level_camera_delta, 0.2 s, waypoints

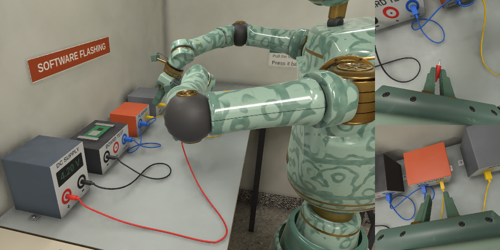R -113 385 1064, -46 88 12, 26 1 96, 28. L -27 422 845, -27 92 30, 76 1 65, 11. Base. Camera 511, 0 42 91, 100 0 0

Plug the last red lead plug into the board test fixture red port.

R500500500500500500500 L456502494500480501489 B500500500
